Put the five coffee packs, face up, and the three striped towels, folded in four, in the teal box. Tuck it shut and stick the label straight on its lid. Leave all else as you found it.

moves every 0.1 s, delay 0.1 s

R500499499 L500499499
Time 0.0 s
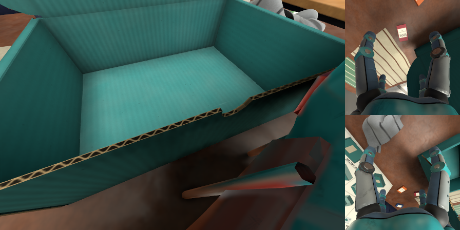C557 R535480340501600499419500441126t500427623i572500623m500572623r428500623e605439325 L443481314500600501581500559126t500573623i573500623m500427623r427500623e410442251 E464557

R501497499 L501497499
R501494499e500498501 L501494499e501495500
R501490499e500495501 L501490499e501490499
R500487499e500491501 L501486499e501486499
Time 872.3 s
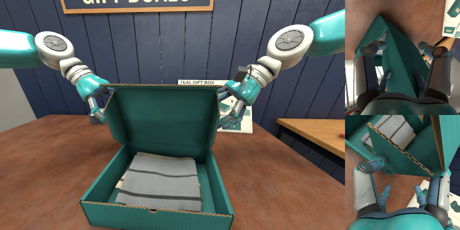C522 R531536326439579509508495600086t500450623i550500623m500550623r451500623e618470278 L459535332562579499508495600086t500549623i550500623m500450623r450500623e380493276 E500522

R500500494 L500500494502500499500
R499500496501500500500 L500499496
Ri499500500
hold
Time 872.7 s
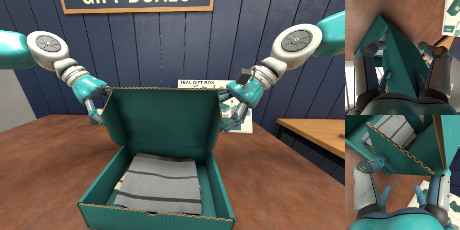C522 R531537324439578510508493599086t500450623i550500623m500550623r451500623e619469277 L459535330562578500508493599087t500549623i550500623m500450624r450500623e379493274 E500522

hold
Lm500500499
L501499499
Lr500500501
R500499498502500499500 L500499498501500500500m500501500
R500499496503501499500i498500500 L500499497503500500500m500501500
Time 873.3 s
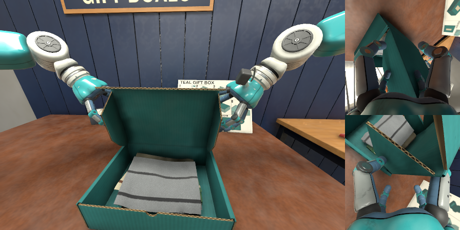C522 R531537324439578510508493599086t500450623i550500623m500550623r451500623e619469277 L459535330562578500508493599087t500549623i550500623m500449623r450500623e379493274 E500522

R500500495503501500500 L500500495504500500500
R499501495504500500500 L500501494504500500500r501500500
R499501495505500499500 L500501494505500500500
R500501494506500499500 L500502494506499500500m500501500
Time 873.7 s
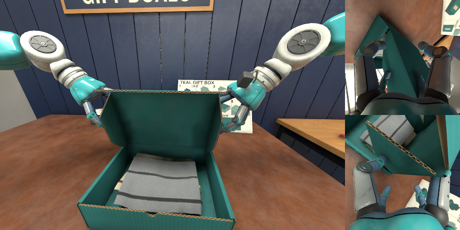C522 R530537322439578515508487599087t500450623i550500623m500550623r451500623e619467277 L459536329562578505509487599086t500549623i550500623m500450623r450500624e376493272 E500522

R500501493506500500500t500501500 L499502494506499499500r501500499
R499501493506500500500 L500502494506500499500
R499502494506500499500 L500502494506500500500
R499502494506500499500e498492500 L500501494506500500500m500501501
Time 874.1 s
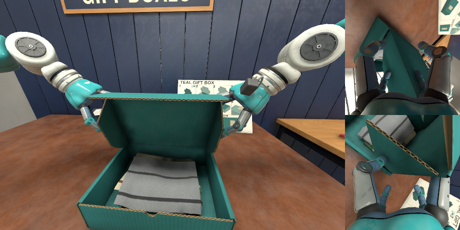C522 R530538320440577522508478597086t500450623i550500623m500550623r451500623e620465276 L459537327563577512508478597086t500549623i550500623m500450623r450500623e373494268 E500522

R499502494506500499500 L500501494506500499500e494499493
R499501494505500499500 L499502494506500499500e494498493
R500502494505500500500 L499502494506500500500
R500502494506500500500 L500502494505500500500m500501500
